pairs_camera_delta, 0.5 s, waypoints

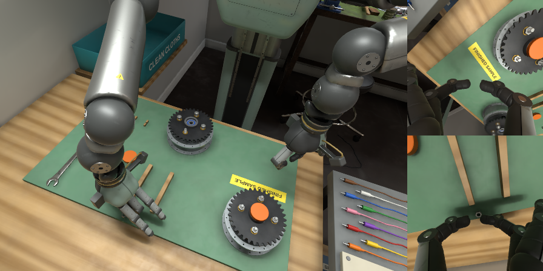R -203 176 587, -9 63 77, 86 43 -25, 16, tips 0 -18 128, 23 102 129, 0 16 131, -23 100 131. L 219 71 605, -10 64 76, -87 32 -38, 15, tips 0 17 129, 23 -102 129, 0 -15 130, -23 -102 129. Base. Camera 626, 10 -64 -76

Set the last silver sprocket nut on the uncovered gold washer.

R: position x=+7 y=+26 z=-1 rotation rx=-1.5 ry=+4.1 rz=+5.0 thumb thumb_x=+0 thumb_y=+0 thumb_z=+0 index index_x=+0 index_y=+1 index_z=+0 middle middle_x=+0 middle_y=+0 middle_z=+0 ring ring_x=+0 ring_y=+3 ring_z=-3 | L: position x=+4 y=+2 z=-3 rotation rx=+0.1 ry=-0.3 rz=-0.4 grip=+1 thumb thumb_x=+0 thumb_y=+0 thumb_z=+0 index index_x=+0 index_y=+0 index_z=+0 middle middle_x=+0 middle_y=+0 middle_z=+0 ring ring_x=+0 ring_y=+0 ring_z=+0 | base forward=+0 left=+0 turn_left=+0.0
